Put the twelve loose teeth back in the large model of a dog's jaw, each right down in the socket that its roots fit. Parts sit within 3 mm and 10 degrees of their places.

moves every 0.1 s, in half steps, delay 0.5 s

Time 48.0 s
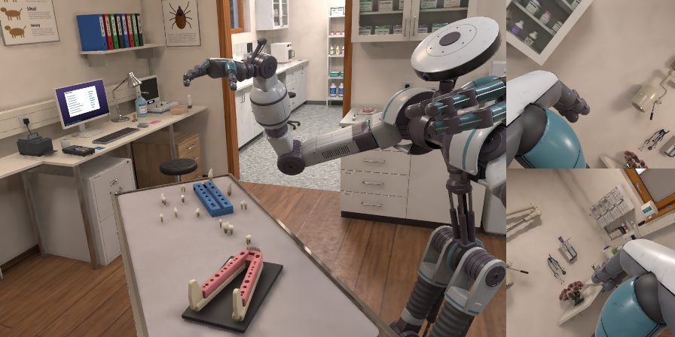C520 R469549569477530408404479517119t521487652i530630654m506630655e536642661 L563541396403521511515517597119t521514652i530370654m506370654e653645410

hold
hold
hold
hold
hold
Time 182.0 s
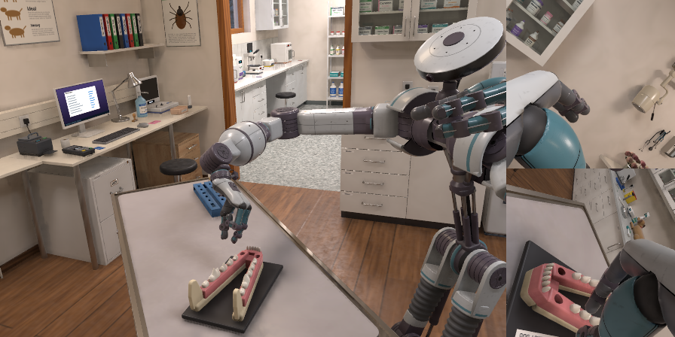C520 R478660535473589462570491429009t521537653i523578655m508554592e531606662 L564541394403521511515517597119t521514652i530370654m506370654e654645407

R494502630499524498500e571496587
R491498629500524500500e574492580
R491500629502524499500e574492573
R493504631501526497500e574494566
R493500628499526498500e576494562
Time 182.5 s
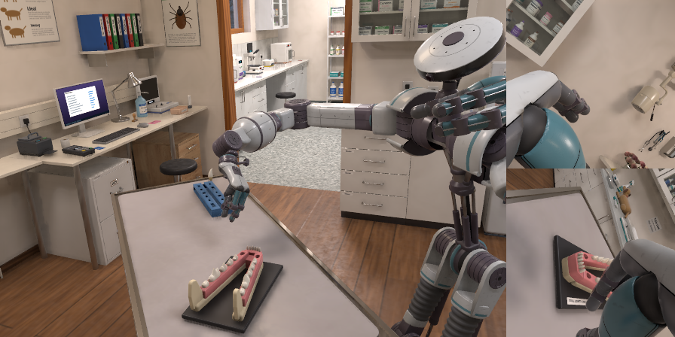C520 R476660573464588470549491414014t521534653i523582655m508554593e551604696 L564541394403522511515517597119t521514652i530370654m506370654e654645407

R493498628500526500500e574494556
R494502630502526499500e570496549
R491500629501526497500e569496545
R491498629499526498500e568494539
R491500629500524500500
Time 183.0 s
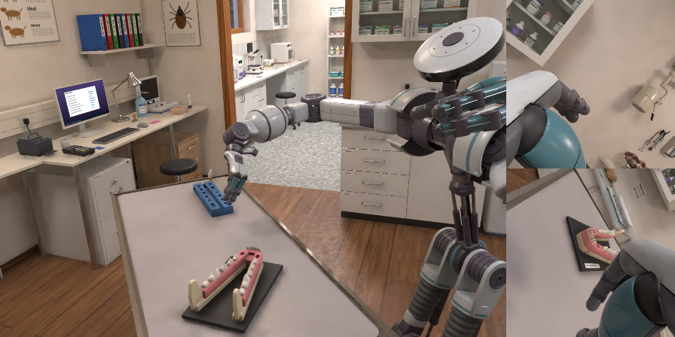C520 R473659605459588477530490405014t521534653i523582655m508554593e567603712 L564541394403521511515517597119t521514652i530370654m506370654e654645407

R491500629500524500500
R494504625502526499500
R492498617502524499500
R495500605500522500500
R494508587500518500500
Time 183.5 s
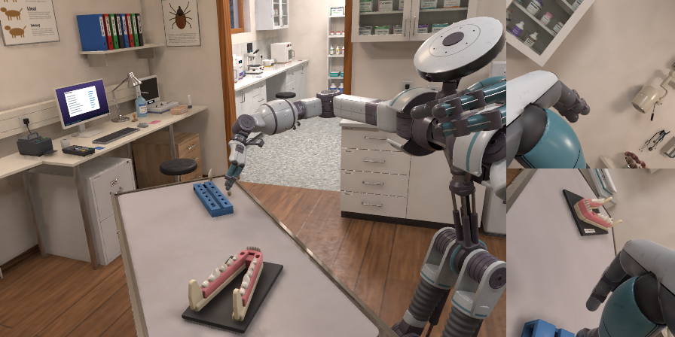C520 R471659639456589487507489401014t521534653i523582655m508554593e586602725 L564541394403521511515517597119t521514652i530370654m506370654e654645407

R496516566500514500500
R497528541502508499500
R497536524502504499500
R497534509
R499522503
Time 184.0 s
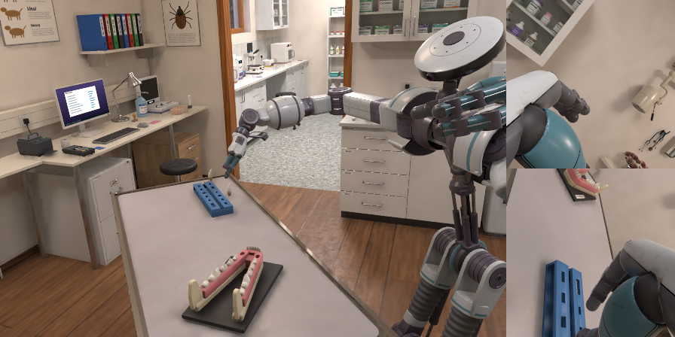C520 R469659671454589496486488402014t521534653i523582655m508554593e600600731 L564541394403522511515517597119t521514652i530370654m506370654e654645407

R502510499
hold
hold
hold
R497504499500502500500
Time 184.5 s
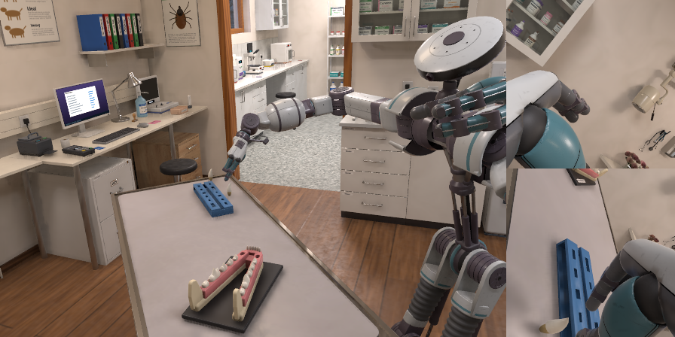C520 R469667679455589499481489402014t521534653i523582655m508554593e602601732 L564541394403522511515517597119t521514652i530370654m506370654e654645407

R499508498
R500516500500502500500
R500524500500502500500
R500534500500502500500
R500538500
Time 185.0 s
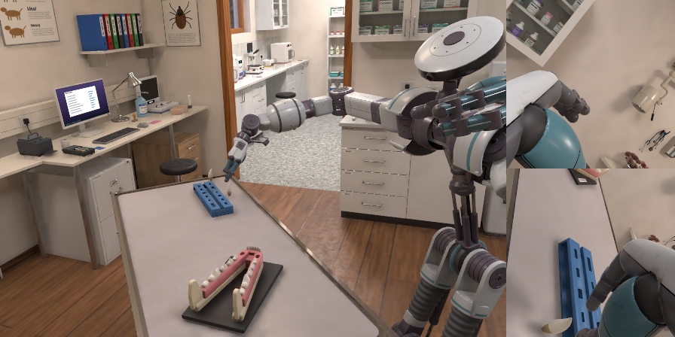C520 R469668679455589499481489403014t521534653i523582655m508554593e602601732 L564541394403522511515517597119t521514652i530370654m506370654e654645407

R500536500500502500500
R500530500t500502500i500498500
R500518500t500506500i500494500
R500510500t500505500
R500504500t500505500i500494500
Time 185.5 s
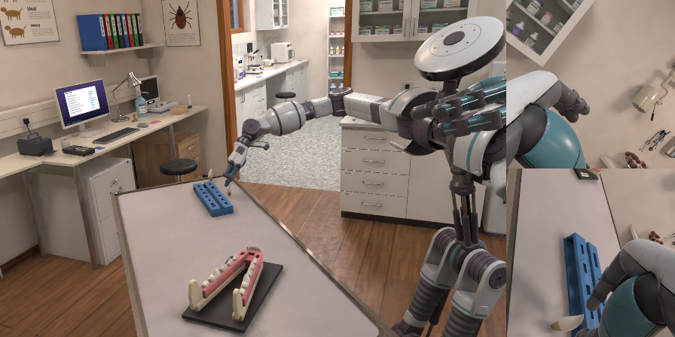C520 R469674679455589500479489403014t521534653i523582655m508554593e601602732 L564541394403522511515517597119t521514652i530370654m506370654e654645407

Rt500504500i501494500
Rt500504500i501494500
Rt500504500i501494500
Rt500502499i500496499m500500499
Rt501506498i501493497m500500497
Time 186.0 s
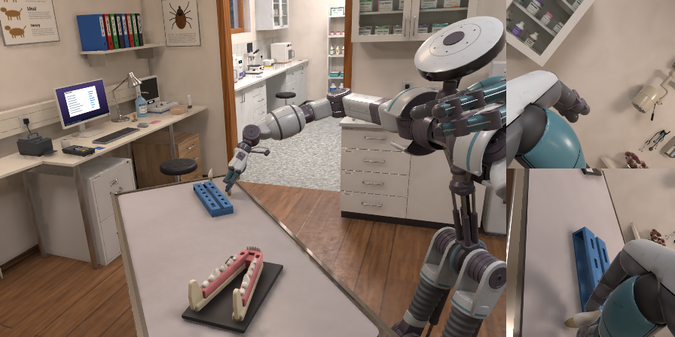C520 R469680679455589500478489403006t521539653i524576655m508554593e600603731 L564541394403522511515517597119t521514652i530370654m506370654e654645407

Rt501511497i502490496m500499496
Rt501511497m500500496
R500498500t501511497i502490497m500500496
R500494500m500500496
R500484500i501490497m500500496
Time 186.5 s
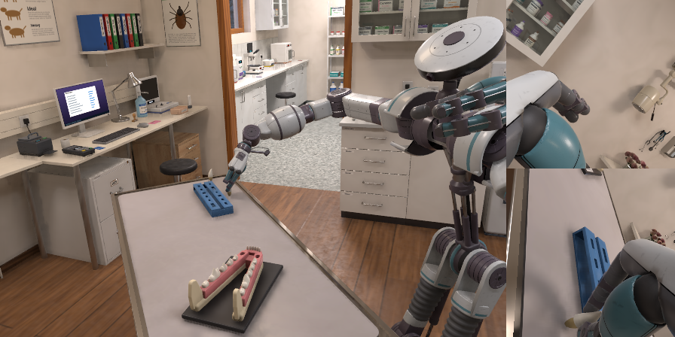C520 R469680679455589500478489403002t521541653i524572656m508554593e600603731 L564541394403522511515517597119t521514652i530370654m506370654e654645407

R500474500
R502466499m500500496
R502464499
R500468500m500500496
R500478500
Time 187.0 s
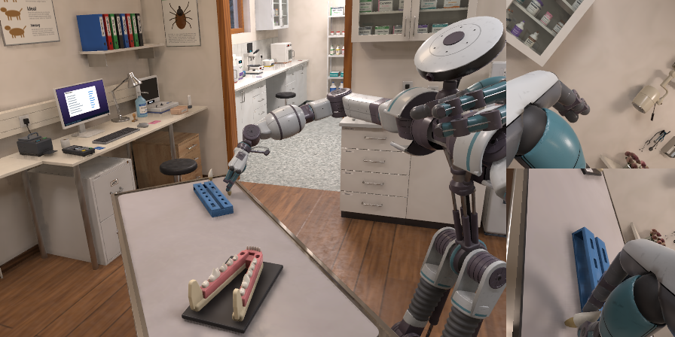C520 R469678679455589500478489403000t522542653i525572655m508554585e601602732 L564541394403522511515517597119t521514652i530370654m506370654e654645407

R500490500m500501498
hold
hold
hold
R501490494
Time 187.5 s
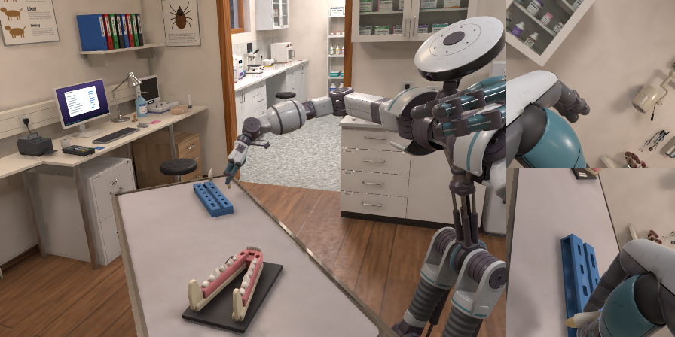C520 R469671679455589500478489403000t522542653i524571655m508554581e602601732 L564541394403522511515517597119t521514652i530370654m506370654e654645407

R502478489500504500500
R505452475500508500500
R508434458500512500500
R511426442501516502500
R514436425500522500500
R517460411500526500500
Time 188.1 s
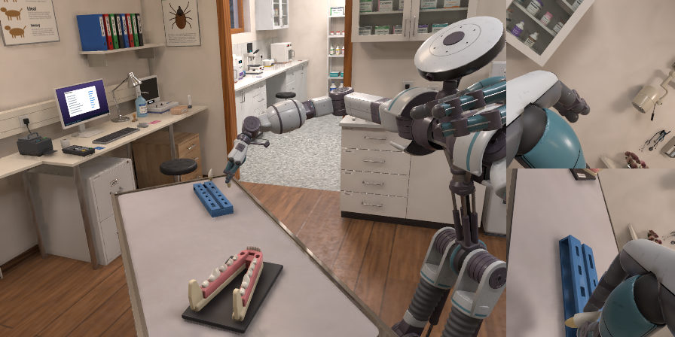C520 R469669679455589500478489403001t522542653i524571655m508555579e602601732 L564541394403522511515517597119t521514652i530370654m506370654e654645407

R516480402500528500500
R516494399500528500500
R518498398500530500500
R519500397500530500500e450500481
R518500398500530500500e439496474
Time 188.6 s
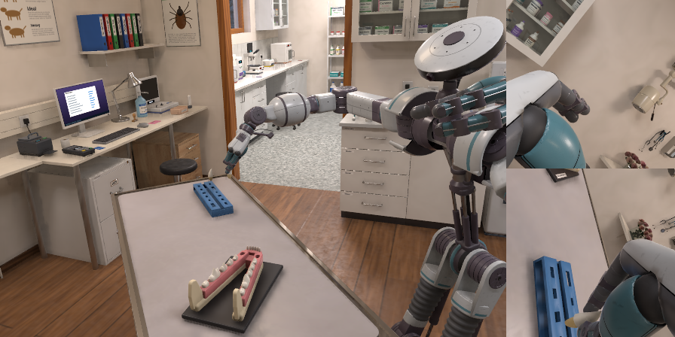C520 R472653664455589507463489408001t522542653i524571655m508555579e604599733 L564541394403522511515517597119t521514652i530370654m506370654e654645407

R517498394501532502500
R519500393501532502500
R518500398500530500500
R518500398500530500500
R518502398502530499500
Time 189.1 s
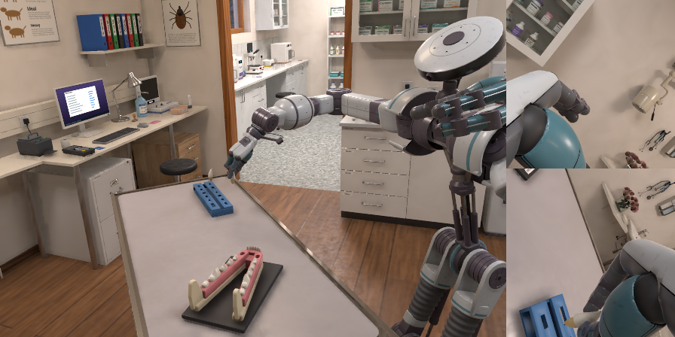C520 R476652639459589519441490420001t522542653i524571655m508555579e593600728 L564541394403522511515517597119t521513652i530370654m506370654e654645407

R518502398502530499500e395502414
R517502397502530499500e396498404
R517500397502530499500e398500393
R518504398503530498500e401506384
R518502398502530499500e408506376
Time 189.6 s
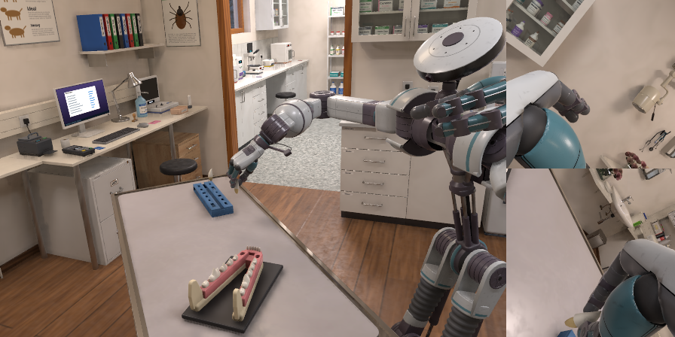C520 R481651612466589530421489440001t522542653i524571655m508555579e569602714 L564541394403522511515517597119t521514652i530370654m506370654e654645407

R518502398502530499500e416504371
R518502398503530498500e426506367
R518502398502530496500e435506363
R518502398501530497500e444488361
R518502398502530499500e453456360
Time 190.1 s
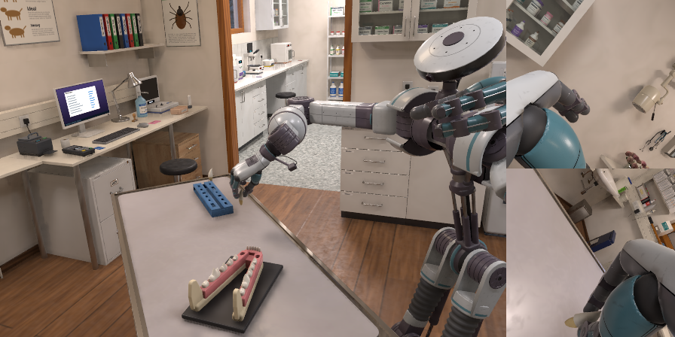C520 R486651589474589537408490461001t522542653i524571655m508555579e548602693 L564541394403522511515517597119t521514652i530370654m506370654e654645407

R518498398502528499500e465426360
R518498398502528499500e478416358
R518502403502530499500e489422360
R516512409500528500500e499438370
R512524419499524498500e503454384
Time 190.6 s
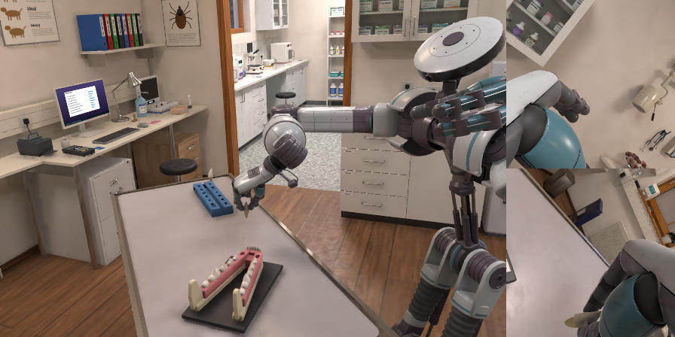C520 R491651562487590542401491488001t522542653i524571655m508555579e529602659 L564541394403522511515517597119t521514652i530370654m506370654e654645407

R509536436499518498500e508464402
R509540453498514501500e512468422
R506528469498508501500e511474449
R504520485e506486469
R501510494498502501500e502494489
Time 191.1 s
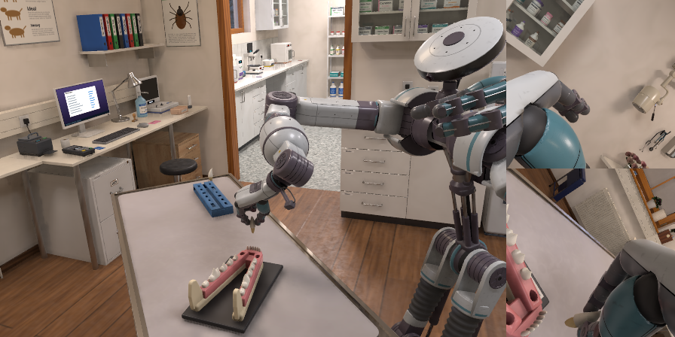C520 R496653535500589545402492517001t522542653i524571655m508555579e524582616 L564541394403522511515517597119t521514652i530370654m506370654e654645407

Re501496497
hold
hold
R500502500499498498500
R502506499
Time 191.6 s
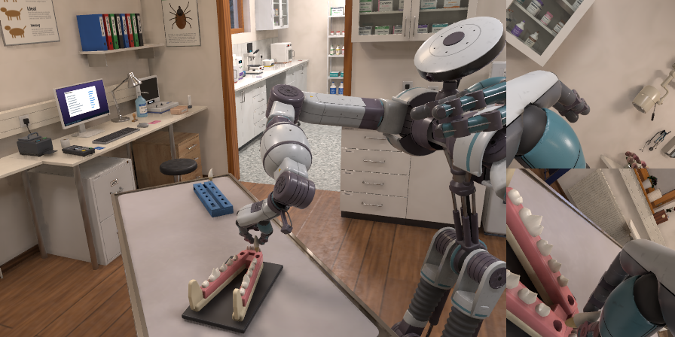C520 R498661525505589545404492526001t522542653i524571655m508555579e526576603 L564541394403522511515517597119t521514652i530370654m506370654e654645407

R502510499
R500510500
R500510500
R500512500
R500514500
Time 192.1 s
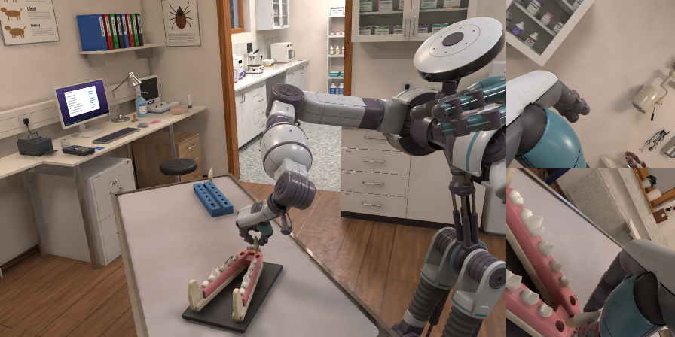C520 R498661525504589544404492526001t522542653i524571655m508555579e526576603 L564541394403522511515517597119t521514652i530370654m506370654e654645407

R500516500
R500518500
R500518500
R500514500
R500510500
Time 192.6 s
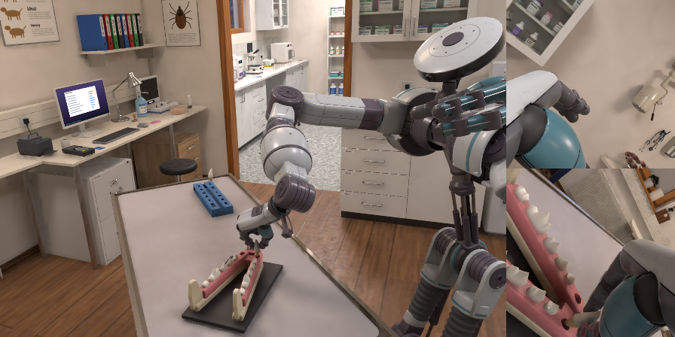C520 R498664525505590544404492526001t522542653i524571655m508555579e526578603 L564541394403522511515517597119t521514652i530370654m506370654e654645407

R500506500
R500504500
hold
hold
hold
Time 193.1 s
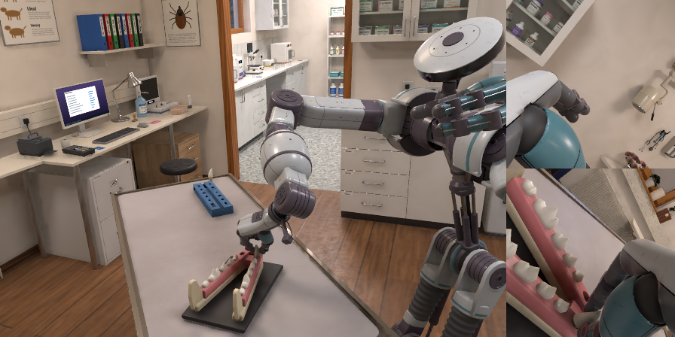C520 R498669525505590544404492526001t522542653i524571655m508555579e525581602 L564541394403522511515517597119t521514652i530370654m506370654e654645407

R500500500498500501500t501506499i501495499
R501498502494498502500t501500500i500499500
R501496502t500499500i500501500
R499496503496500501500
Rt500499500i500501500
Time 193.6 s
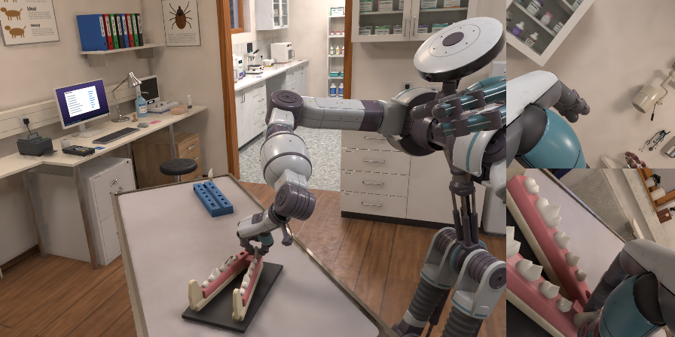C520 R498669525505590544404492525001t522542653i524571655m508555579e525581602 L564541394403522511515517597119t521514652i530370654m506370654e654645407

Ri500501500
Rt500495499i499505499m500500501
Rt500494500i499507500m500499506
R500498500t500496500i499506500m500499505
R499490506m500500509e502486503
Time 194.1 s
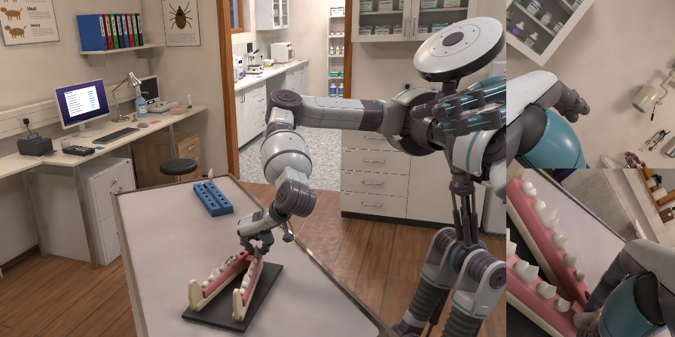C520 R498669525504591541404492525004t522540653i524573655m508555579e525581605 L564541394403522511515517597119t521514652i530370654m506370654e654645407

R496478515500502500500m500500507
R490462531501506502500m500500506e504462524
R486456551502508499500e510436532
R479462575500512500500m500501502e517416542
R473478596500516500500e513436561
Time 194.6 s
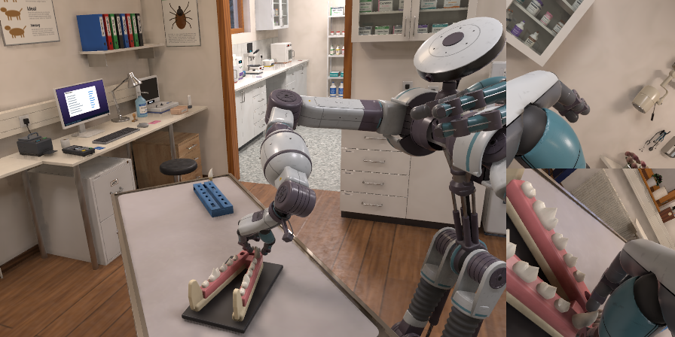C520 R498668525504591541404493525012t522535653i523580655m509554586e525580605 L564541394403522511515517597119t521514652i530370654m506370654e654645407

R469494614500518500500e504474584
R464500624500520500500t500499500i500502500m500500501e503494600
R459498632498520501500e509494605
R462500632498520501500e512498603
R465502630500520500500e514504599
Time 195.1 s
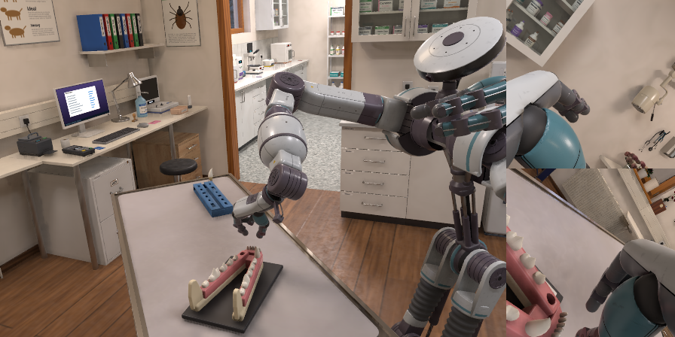C520 R493659541506591541406492534012t522535653i523580655m509554592e528565615 L564541394403521511515517597119t521514652i530370654m506370654e653645407

R464500629500520500500e518504594
R463496630499520503500e523502593
R464500631499520503500e526506591
R464502631499520503500e529508589
R462498632499520503500e532504582
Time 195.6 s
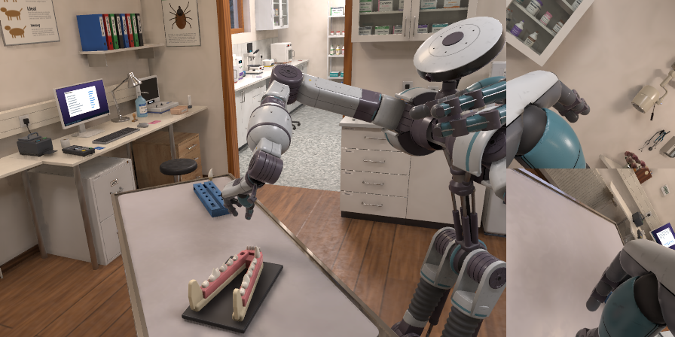C520 R484660575513592538414492550014t521534653i523582655m509555593e530565642 L564541394403522511515517597119t521514652i530370654m506370654e653645407

R465502633498520501500e533510580
R465500630499520503500e533514577
R464496629498520504500e534514571
R465502630499520503500e533514562
R464500631499520503500e531516556
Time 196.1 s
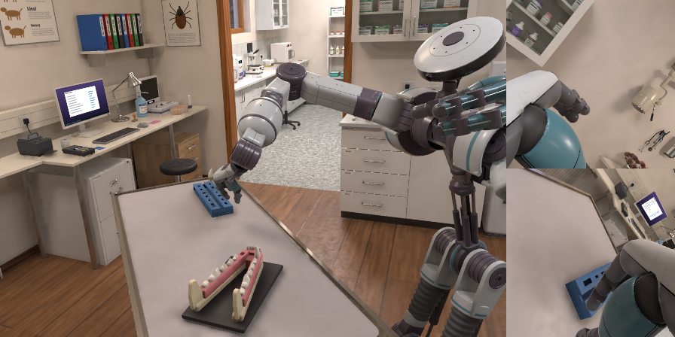C520 R474659610518592533425491565014t521534653i523582655m509555593e538566667 L564541394403521511515517597119t521514652i530370654m506370654e654645407

R463498630501520504500e532528558
R464502631501520504500e530542557
R464500631499520506500e528532548
R465502633499518506500e526518538
R465498630501518504500e519528531
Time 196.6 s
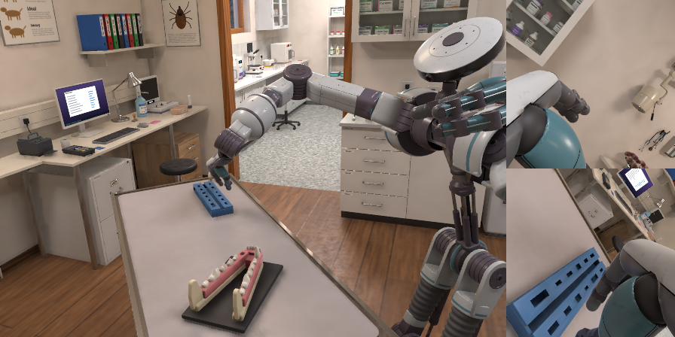C520 R466659641522593528437492577014t521534653i523582655m509555593e545569682 L564541394403521511515517597119t521514652i530370654m506370654e653645407

R465500630501520504500e512538525
R465502630501520504500e507532517
R464500629501518504500e502518506
R465500626501518504500e495514496
R468500619501518504500e488514489
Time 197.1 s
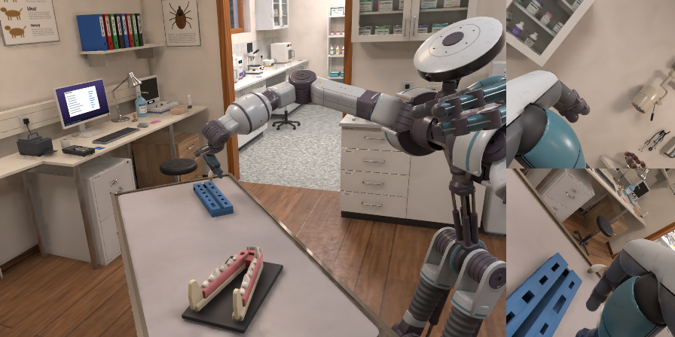C520 R457659676524595522453491588014t521534653i523582655m509555593e552576695 L564541394403521511515517597119t521514652i530370654m506370654e654645407

R472502604502516506500e483516485
R476508582503512505500
R480512560502508503500
R487530538502504503500
R492536520502502503500
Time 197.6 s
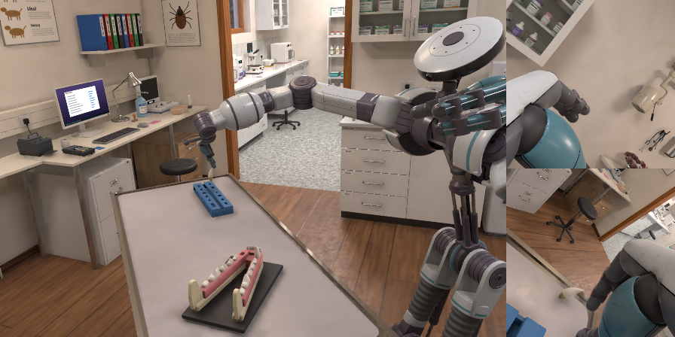C520 R447659713526595516471492595014t521534653i523582655m509555593e553584697 L564541394403522511515517597119t521514652i530370654m506370654e654645407

R495530506
R497520499
R499510498
hold
hold
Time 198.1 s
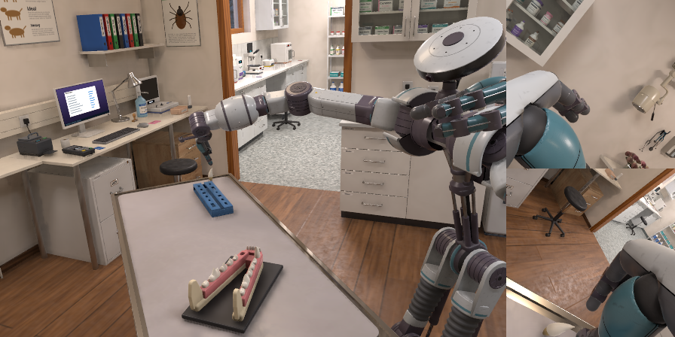C520 R443665728525596515479491597014t521534653i523582655m509555593e549590693 L564541394403522511515517597119t521514652i530370654m506370654e654645407

hold
R500504500
R499508498
R499516498
R500524500
R500534500
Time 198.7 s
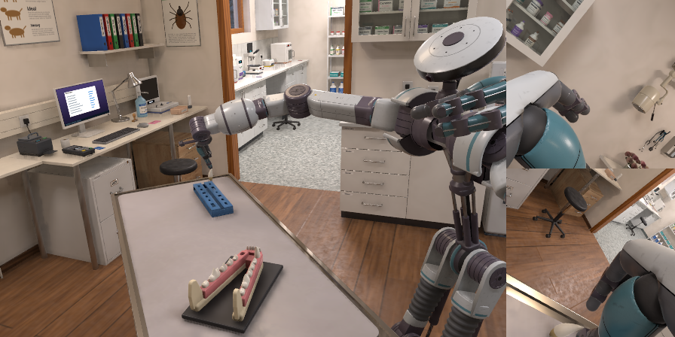C520 R442667728524596515479490597014t521534653i523582655m509555593e548591693 L564541394403522511515517597119t521514652i530370654m506370654e654645407

R500538500
R500536500e492512491
R500530500t500502500i500497500e492506491
R500518500t500505500i501494500e495506496
R502512499t500505500
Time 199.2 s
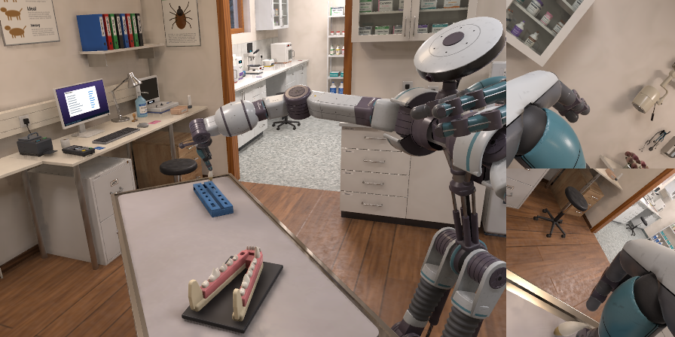C520 R442671728524596515479490597014t521534653i523582655m509555593e548592693 L564541394403522511515517597119t521514652i530370654m506370654e654645407

Rt500505500i501494500
Rt500504500i500494500
Rt500504500i500494500
Rt500504500i501494500
Rt500502499i501496499
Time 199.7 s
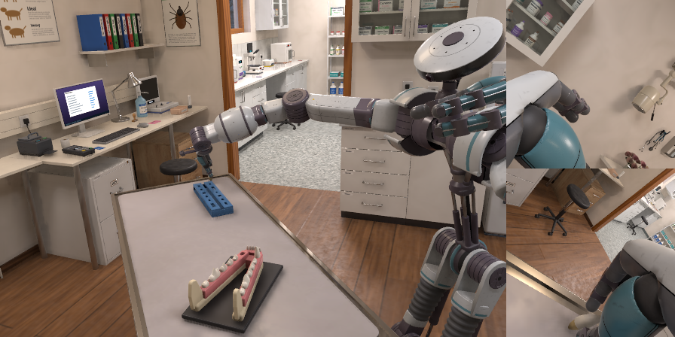C520 R442679728525596515479490597009t522537653i524578655m509555593e546596691 L564541394403522511515517597119t521514652i530370654m506370654e654645407

Rt500506498i501493497m500500497
Rt501510497i502490496m500499496
Rt501511497
R500498500t501511497i501490497m500500496
R500494500m500500496
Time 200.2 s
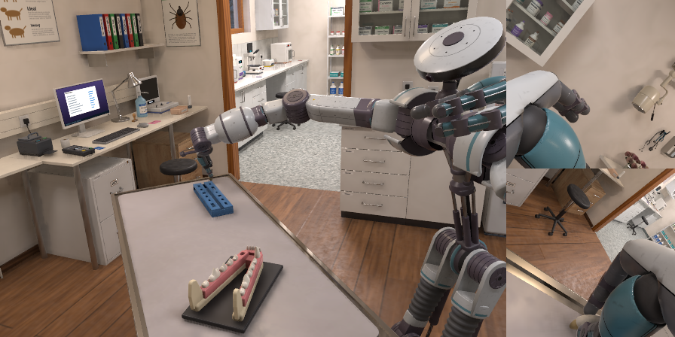C520 R442679728524596515479490597002t522541654i524572656m509555593e547596691 L564541394403522511515517597119t521514652i530370654m506370654e654645407

R500484500m500500496
R500474500m500500496
R500466500
R500462500t502510497m500500496
R500470500
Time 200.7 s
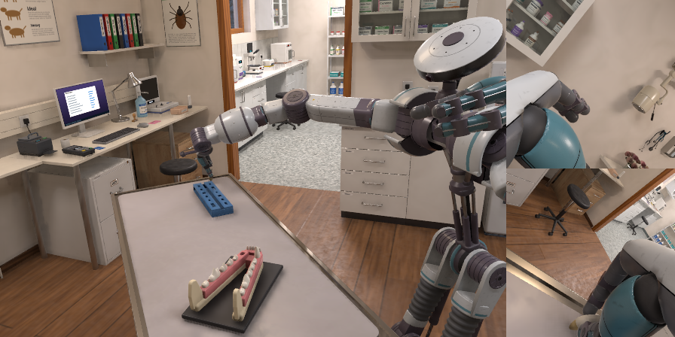C520 R442679728524596515479490597000t521542653i525571655m509554589e547596691 L564541394403522511515517597119t521514652i530370654m506370654e654645407

R500478500m500501497e503502505
Re501508504
hold
R500502500
hold
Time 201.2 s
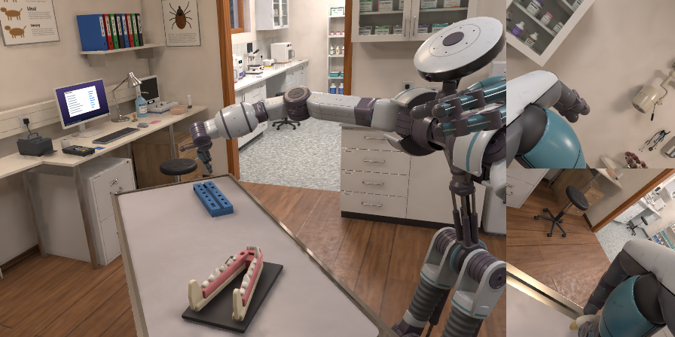C520 R442672728524596515479490597000t521542653i524571655m509554583e548593692 L564541394403522511515517597119t521514652i530370654m506370654e654645407

hold
hold
R501490494502498499500
R504478488502494499500
R506456474500486500500
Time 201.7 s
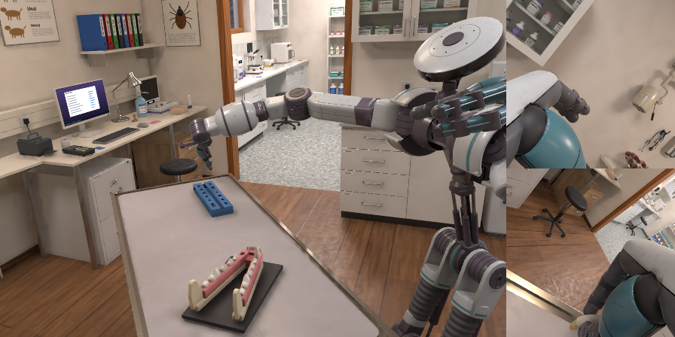C520 R442670728524596515479490597001t521542653i524571655m509555580e548593693 L564541394403522511515517597119t521514652i530370654m506370654e654645407

R511442459500476500500
R516448438500466500500
R521466420499458498500e550474548
R523484407499450498500e553482549
R523496399497444499500e552492547
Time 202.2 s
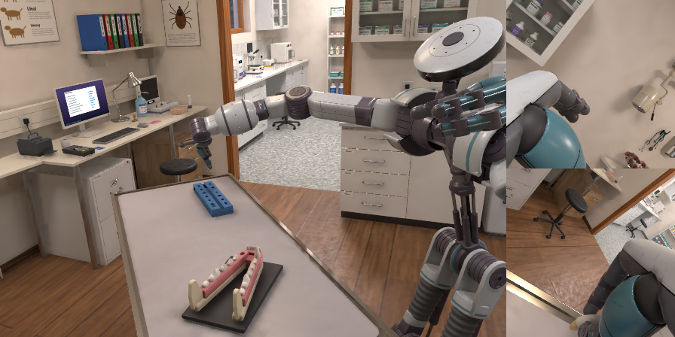C520 R443667727524596516477489597001t521542653i524571655m509555580e549592694 L564541394403522511515517597119t521514652i530370654m506370654e654645407

R525502395497442499500e548500542
R527502394499440498500e541504535
R526500393497440499500e539506532
R527502394497440499500e532506526
R527502394497440499500
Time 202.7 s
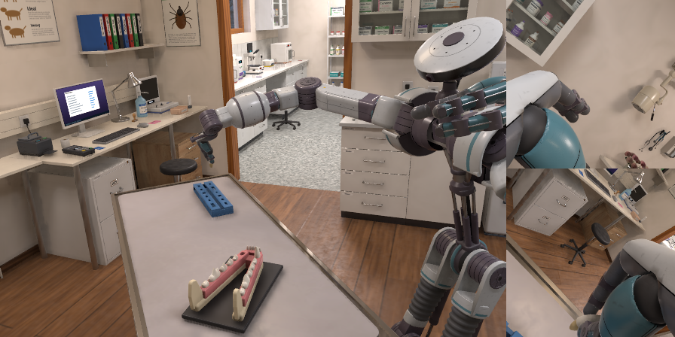C520 R447656707516595525442488581001t521542653i524571655m509555580e564585709 L564541394403521511515517597119t521514652i530370654m506370654e654645407

R527502394497440499500
R527502394497440499500
R525502395497440499500e514504510
R525504395497440499500e513496508
R525502395496440498500
